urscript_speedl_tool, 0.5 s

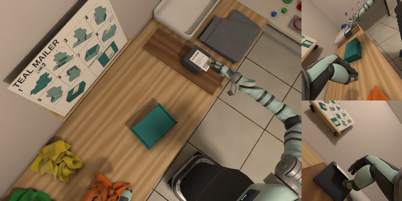R 344 1106 431, -62 62 49, -49 -79 38, 26, tips 13 20 105, 18 59 106, 4 59 105. L -93 1005 -195, 0 100 0, -28 0 -96, 0, tips 12 -34 105, 19 -41 105, 3 -41 105. Base. Camera 1197, 0 98 22, 100 0 0

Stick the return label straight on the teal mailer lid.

speedl(in_tool([-0.001, 0.017, 0.036, 0.00, 0.00, 0.00]), a=5) # right
rq_move(173) # right
set_thumb([0.000, 0.000, 0.000]) # right
set_index([0.000, 0.000, 0.000]) # right
set_middle([0.000, 0.000, 0.000]) # right
speedl(in_tool([0.000, 0.000, 0.000, 0.00, 0.00, 0.00]), a=5) # left
rq_move(255) # left
set_thumb([0.000, 0.000, 0.000]) # left
set_index([0.000, 0.000, 0.000]) # left
set_middle([0.000, 0.000, 0.000]) # left
set_base([0.000, 0.000, 0.000])
